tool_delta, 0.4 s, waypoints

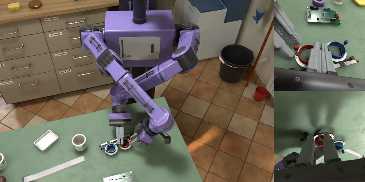R -14 1087 662, -53 84 8, -15 0 -99, 20. L -72 1091 660, 4 41 -91, -100 -1 -5, 3. Base. Camera 1129, 0 75 66, 100 0 0

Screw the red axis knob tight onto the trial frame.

R495501500499515500500 L500500500500500500497 B500500500
